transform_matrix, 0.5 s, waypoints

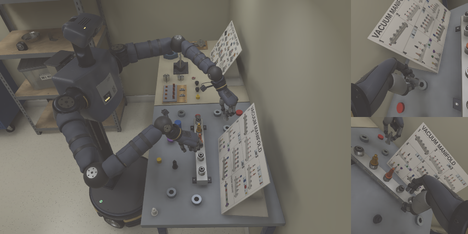R 577 -108 152, 0 0 -100, 86 51 0, 32, tips 15 23 124, 24 70 125, 6 71 126, -10 41 65, -21 39 60. L 679 188 131, 1 0 -100, -88 48 -1, 11, tips 15 -32 124, 24 -58 125, 7 -59 125, -10 -41 58, -22 -41 52. Base. Camera 833 -791 1062, -30 65 -69, 93 35 -7
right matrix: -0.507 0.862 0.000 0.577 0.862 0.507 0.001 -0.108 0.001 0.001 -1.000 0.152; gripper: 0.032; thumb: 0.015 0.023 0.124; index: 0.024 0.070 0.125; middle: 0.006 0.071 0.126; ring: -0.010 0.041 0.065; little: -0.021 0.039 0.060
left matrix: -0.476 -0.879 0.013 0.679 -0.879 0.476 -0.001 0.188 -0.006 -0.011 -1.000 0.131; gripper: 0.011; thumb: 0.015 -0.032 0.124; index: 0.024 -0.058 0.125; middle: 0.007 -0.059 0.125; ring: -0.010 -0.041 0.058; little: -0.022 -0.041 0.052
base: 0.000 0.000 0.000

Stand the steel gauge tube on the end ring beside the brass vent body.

right matrix: -0.507 0.862 0.002 0.577 0.862 0.507 0.001 -0.108 0.000 0.002 -1.000 0.153
left matrix: -0.477 -0.879 0.000 0.571 -0.879 0.477 -0.003 0.162 0.003 -0.001 -1.000 0.159; gripper: 0.000; thumb: 0.017 -0.049 0.118; index: 0.022 -0.048 0.122; middle: 0.006 -0.050 0.121; ring: -0.011 -0.044 0.055; little: -0.021 -0.041 0.052
